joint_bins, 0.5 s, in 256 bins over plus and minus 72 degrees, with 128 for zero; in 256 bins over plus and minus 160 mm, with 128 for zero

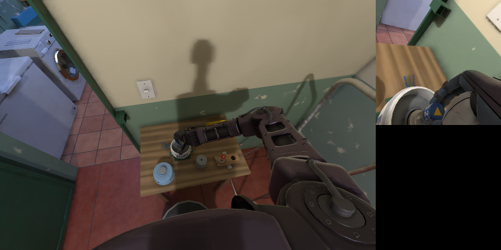R joints 61 34 -110 95 16 -41 75, 461 -52 131, 0 -1 -100, 88 48 0, 19, tips 13 22 104, 20 53 105, 5 54 105, -9 36 47, -18 35 43. Torso joints 926. Base. Head -13 56. Camera 121 -18 796, 55 -12 -82, -22 -98 0

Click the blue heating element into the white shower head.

126 128 128 126 127 129 128 12 128 128 128 128 128 128 128 128 128 128 128 128 128 128 128 128 128 128 128 128 128
